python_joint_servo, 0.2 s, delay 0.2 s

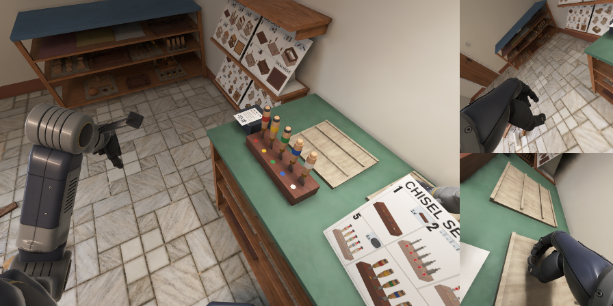R joints 72 71 -115 42 135 -34 -65, 499 -554 25, 0 0 -100, 99 16 0, 19, tips 15 30 124, 24 64 125, 6 63 125, -10 40 64, -21 39 57. L joints 52 42 -47 118 18 -110 33, 460 308 272, 0 0 -100, -91 -42 0, 17, tips 15 -25 125, 15 -69 126, 6 -43 74, -10 -41 66, -21 -39 59. Torso joints 638. Base. Camera 111 2 716, 65 3 -76, 4 -100 0
right.servo_j([1.262, 1.238, -2.009, 0.739, 2.349, -0.602, -1.127])
right.gripper.move(0.019)
right.move_thumb(0.015, 0.030, 0.124)
right.move_index(0.024, 0.064, 0.125)
right.move_middle(0.006, 0.063, 0.125)
right.move_ring(-0.010, 0.040, 0.064)
right.move_little(-0.021, 0.039, 0.057)
left.servo_j([0.912, 0.729, -0.817, 2.056, 0.312, -1.920, 0.573])
left.gripper.move(0.017)
left.move_thumb(0.015, -0.025, 0.125)
left.move_index(0.015, -0.069, 0.126)
left.move_middle(0.006, -0.043, 0.074)
left.move_ring(-0.010, -0.041, 0.066)
left.move_little(-0.021, -0.039, 0.059)
torso.move(0.638)
base.move(0.000, 0.000, 0.000)

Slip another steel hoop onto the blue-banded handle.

right.servo_j([1.268, 1.252, -2.013, 0.756, 2.344, -0.602, -1.110])
right.gripper.move(0.003)
right.move_thumb(0.016, 0.040, 0.121)
right.move_index(0.023, 0.058, 0.123)
right.move_middle(0.006, 0.056, 0.123)
right.move_ring(-0.010, 0.040, 0.059)
right.move_little(-0.021, 0.040, 0.054)
left.move_thumb(0.015, -0.024, 0.124)
left.move_index(0.015, -0.070, 0.125)
